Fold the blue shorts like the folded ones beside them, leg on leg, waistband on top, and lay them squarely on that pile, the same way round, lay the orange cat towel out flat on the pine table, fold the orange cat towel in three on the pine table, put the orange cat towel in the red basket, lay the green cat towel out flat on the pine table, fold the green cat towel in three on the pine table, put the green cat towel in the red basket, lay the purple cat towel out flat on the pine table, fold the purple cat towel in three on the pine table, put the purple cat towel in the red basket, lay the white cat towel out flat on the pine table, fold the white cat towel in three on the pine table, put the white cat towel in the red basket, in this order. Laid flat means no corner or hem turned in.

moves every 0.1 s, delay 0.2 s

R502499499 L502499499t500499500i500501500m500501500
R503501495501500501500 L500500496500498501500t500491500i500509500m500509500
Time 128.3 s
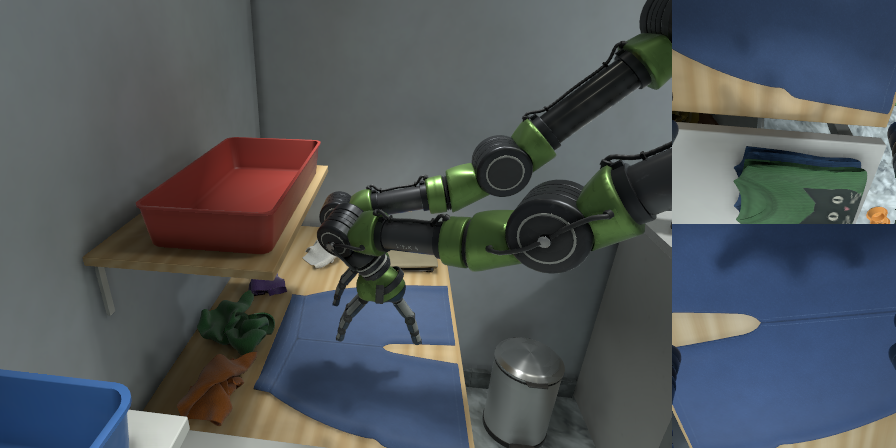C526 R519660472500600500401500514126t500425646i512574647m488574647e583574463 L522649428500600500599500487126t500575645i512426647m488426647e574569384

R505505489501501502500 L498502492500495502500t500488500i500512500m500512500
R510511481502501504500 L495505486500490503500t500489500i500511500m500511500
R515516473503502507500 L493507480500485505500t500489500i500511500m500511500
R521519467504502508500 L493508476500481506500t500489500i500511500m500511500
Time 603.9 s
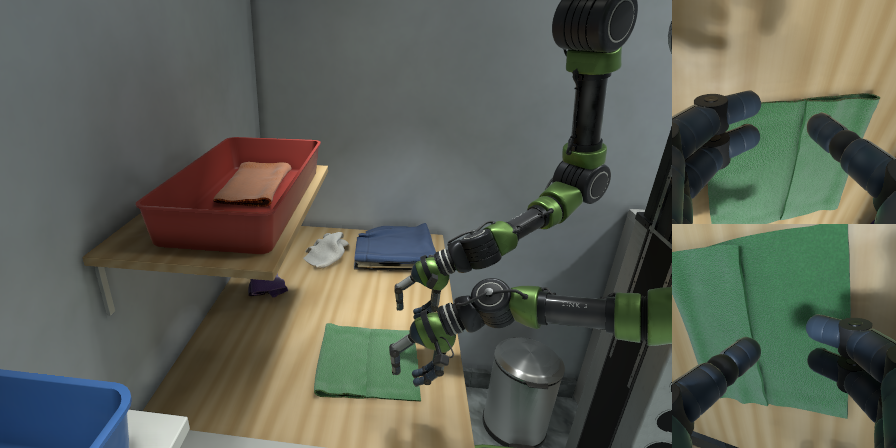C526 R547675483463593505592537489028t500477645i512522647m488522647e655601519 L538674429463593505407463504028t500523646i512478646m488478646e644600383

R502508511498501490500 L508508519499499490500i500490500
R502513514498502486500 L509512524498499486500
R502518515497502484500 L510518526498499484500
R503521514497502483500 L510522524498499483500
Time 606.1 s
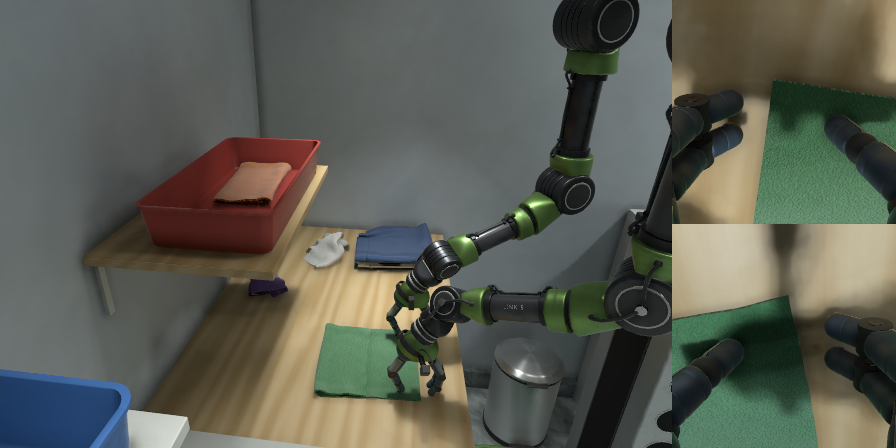C526 R551700494505600499599495484050t500466645i512533647m488533647e640604509 L547700445505600500400505503050t500534646i512467646m488467646e622604397

L501502499
R501502500
hold
Lt500501500
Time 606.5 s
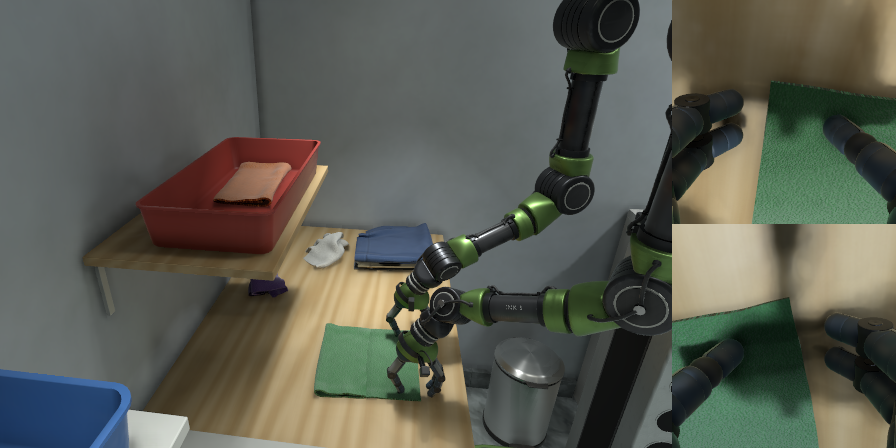C526 R551701494505600499599495484050t500466645i512533647m488533647e639604509 L547701445504600500400504503049t500533645i512467646m488467646e621604397

hold
Rt500499501 L501501500
hold
Lt500502501
R503502500 L502501499
R507502499 L506501498
R513502497 L512501497
R522501495 L520501495
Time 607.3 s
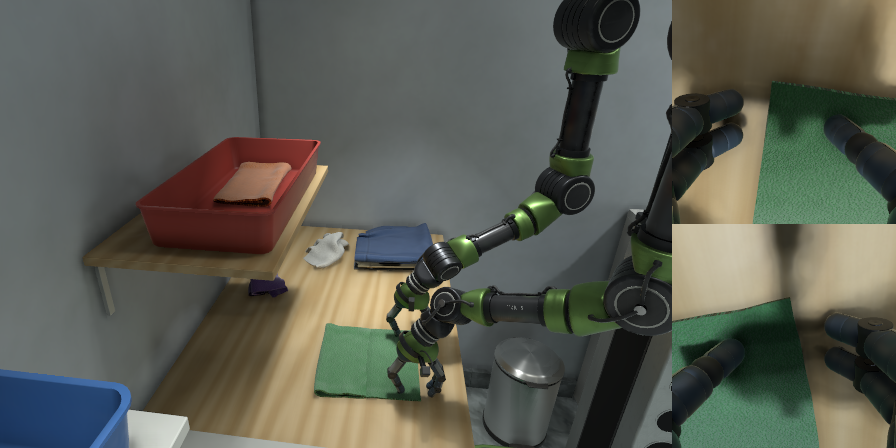C526 R551701494504600500599496484049t500466646i512533647m488533647e639604509 L547701445504600500400504503050t500534646i512467646m488467646e621604397

R530502494 L527501494
R534502494 L531501493t500498500
R536502493 L532501493
R535502493t500502500 L532502493t500497500
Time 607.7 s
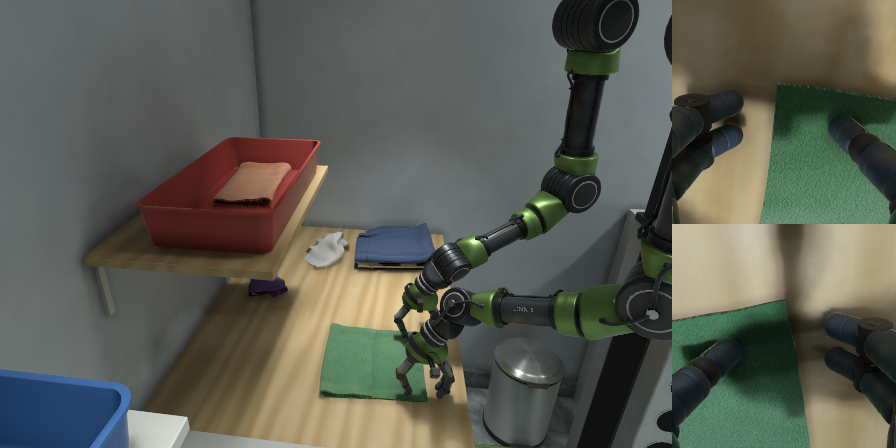C526 R557701492504600500599496484052t500464646i512533647m488533647e644604510 L553701444504600500400504503053t500537646i512467646m488467646e625604394

R535502493 L532501493
R535502493t500503500 L532501492
R535502493 L532501492t500497499
R535502493 L532501493
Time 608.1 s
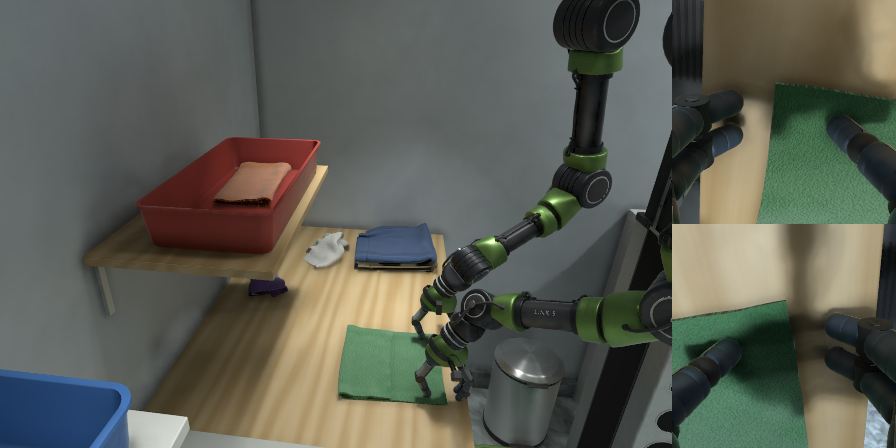C526 R570701490504600500599496484051t500464646i512533647m488533647e654602516 L565701441504600500400504503051t500535646i512467646m488467646e631603386

R535502494 L531501493
R532502494t500503500 L529501493
R529502495t500503499 L525501494
R523502496 L520501495
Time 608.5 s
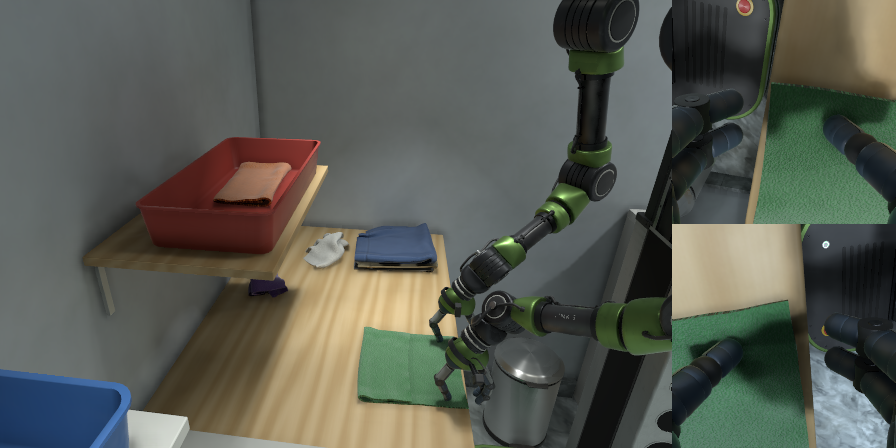C526 R580701488504600500599496484051t500465646i512533647m488533647e658600520 L574701440504600500400504503049t500533645i512467646m488467646e634602381

R517502497 L515501497
R510501498
R506501499 L505501499t500500501
hold
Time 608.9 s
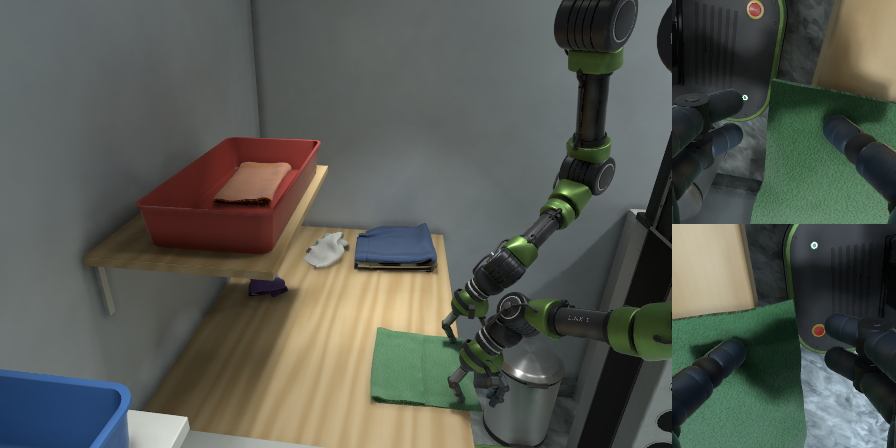C526 R586701486504600500599496484048t500467645i512533647m488533647e660599526 L580701438504600500400504503049t500533645i512467646m488467646e634600376

Rt500500501 Lt500500501
hold
Rt500499501
hold
Rt500499500
R502501501500501502500 L500501499500499502500
R502500502501501505500 L500501499500499506500
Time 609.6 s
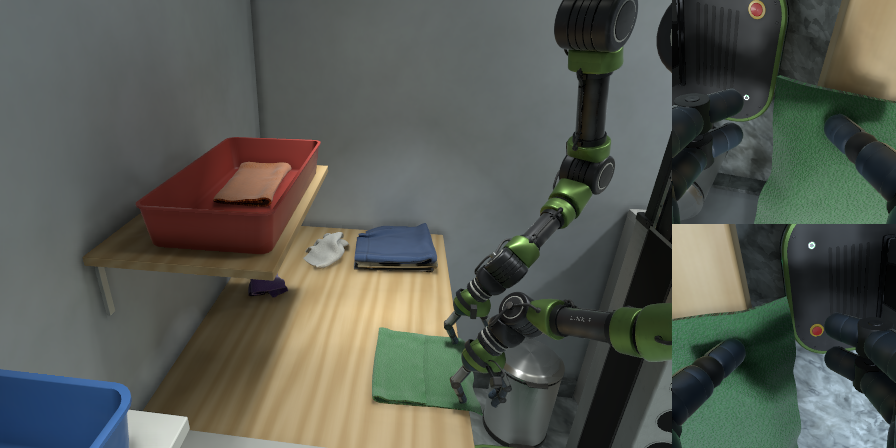C526 R587701486505600500599495484049t500467646i512533647m488533647e661598527 L581701438504600500400504503050t500534646i512467646m488467646e634600375

R503501502502501511500t500499500 L501502498501500511500
R502502501502500515500 L502503499502500515500t500501499
R503504500503500518500t500499500 L502505499503500518500
R502506500503500520500 L502506500503500519500
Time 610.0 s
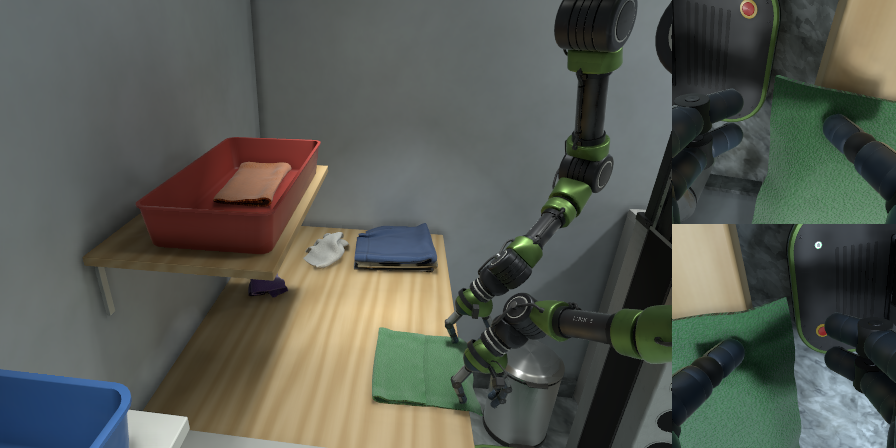C526 R588701487499600501599501483049t500466645i512533647m488533647e661598529 L581701438498600500400498502049t500533646i512467646m488467646e633600373

R501506499503500521500 L501506501503500520500
R500506499502499521500 L501506501503500520500
R499506499502499520500 L500506501504500520500
R500506499502500520500 L500506501504500520500
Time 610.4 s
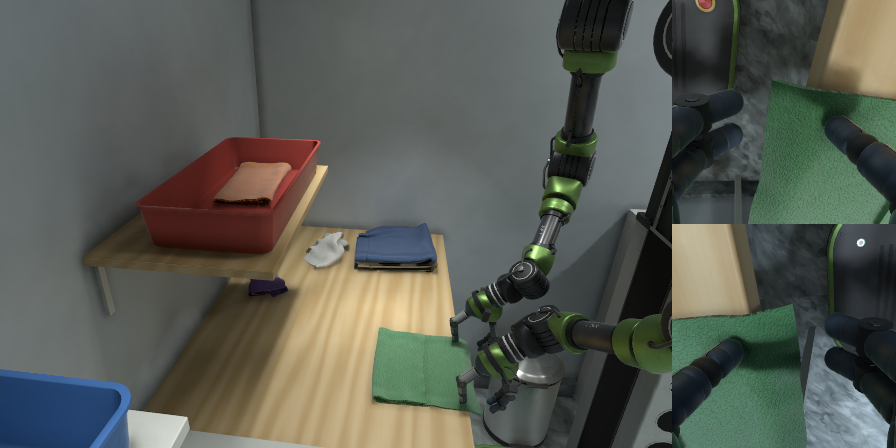C526 R588703487477597504596523483050t500466645i512533647m488533647e654597537 L581703437477597502403477502050t500534645i512467646m488467646e627600370

R500506499502500520500 L500506501504501520500
R500506499503500520500 L501506501503501520500
R499506499503500519500 L500505501503500519500
R499505499503500517500 L500504501503500517500
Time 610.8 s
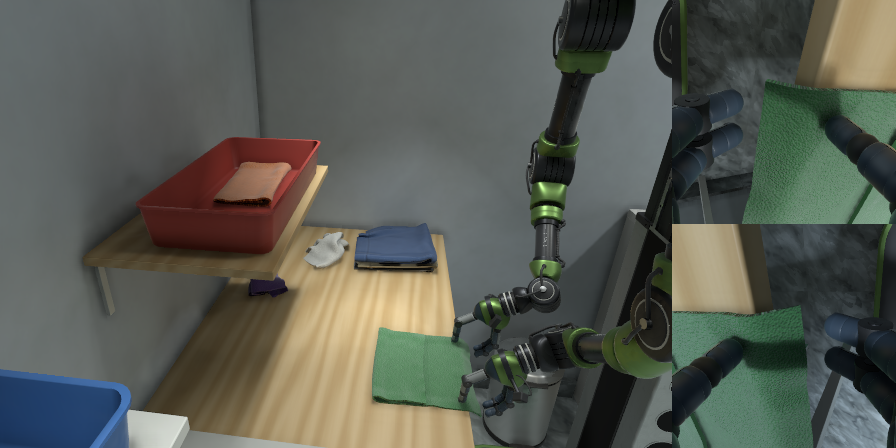C526 R587705487454589506587546484050t500466645i512533647m488533647e641599537 L580705437454589506411454500050t500534645i512467646m488467646e619601375

R500504500502500513500 L500503500502500513500
R500502500502500510500 L500503500501500510500
hold
R500501500501500503500 L500501500500500503500
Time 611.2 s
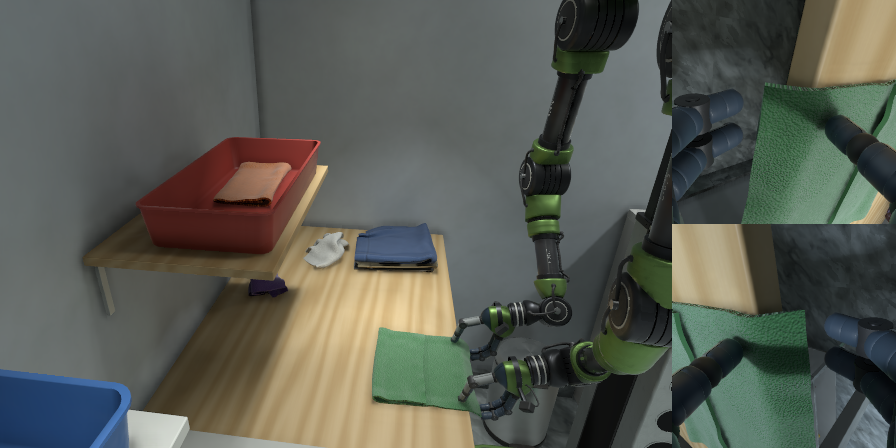C526 R587707487437577508576564486050t500466645i512533647m488533647e634602526 L580707438437577509423437499050t500534645i512467646m488467646e617603386

hold
hold
hold
hold
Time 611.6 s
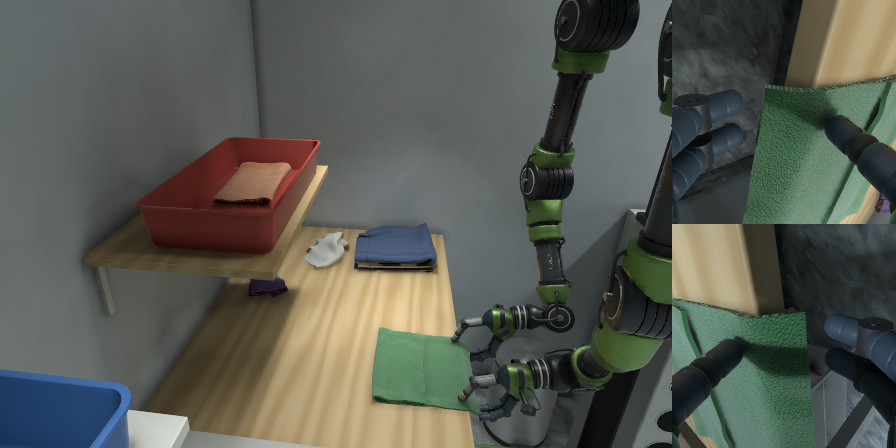C526 R586707487433573509572568487050t500466645i512533647m488533647e634603522 L579707438433573509426433499050t500534645i512467646m488467646e618604391

hold
R497498500t500505500i500495500m500495500 L497498500t500496500i500505500m500505500
R494496501 L494497501
R492496501t500505500i500494500m500495500 L492496501t500496500i500505500m500505500
R493496501t500505500i500494500m500494500 L493496500t500496500i500505500m500505500
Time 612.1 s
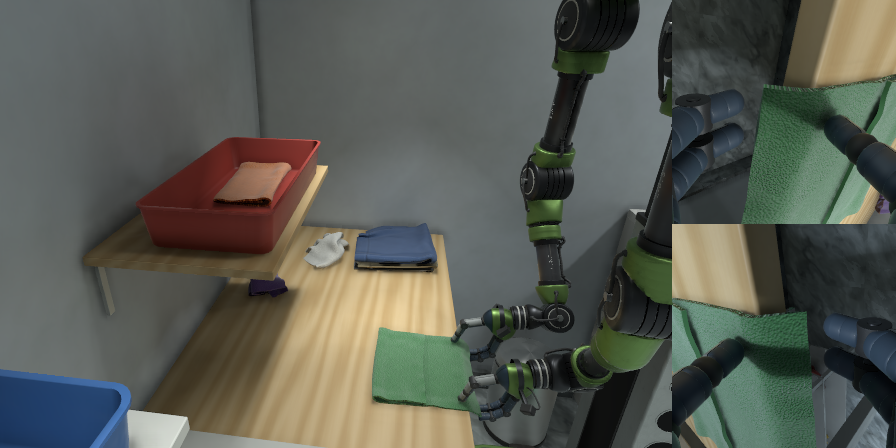C526 R585707487433574509572568487044t500469645i512530647m488530647e634603523 L578707438433574509426433499045t500532645i512470646m488470647e618604390

R495497500t500505500i500494500m500494500 L495497501t500496500i500505500m500505500
R497496500t500505500i500494500m500494500 L497497500t500496500i500505500m500505500
R499496500t500505500i500494500m500494500 L499497500t500496500i500505500m500505500
R501496500t500505500i500494500m500494500 L501496500t500496500i500505500m500505500
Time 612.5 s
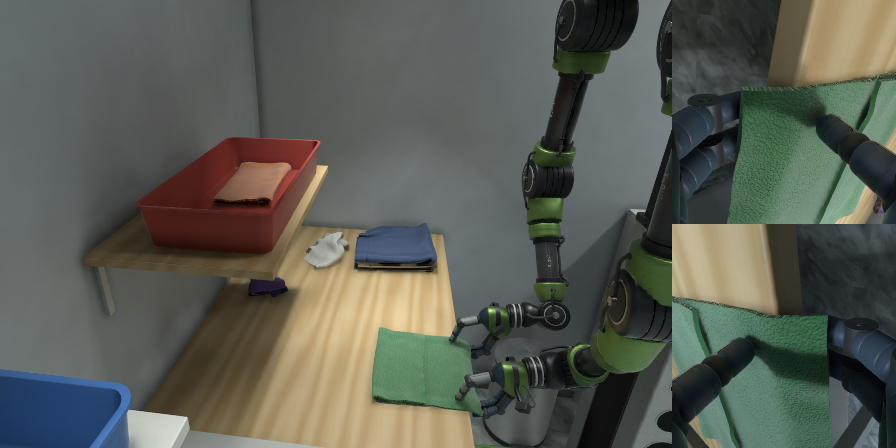C526 R583706487433574509573568487034t500474645i512524647m488524647e635603524 L576706438433574509426433499036t500528645i512475646m488475646e618604388

R502496500t500505500i500494500m500494500 L502495500t500496500i500505500m500505500
R503496500t500505500i500494500m500494500 L503495499t500496500i500505500m500505500
R503495500t500505500i500494500m500494500 L503495499t500496500i500505500m500505500
R503495499t500505500i500494500m500494500 L503495500t500496500i500505500m500505500
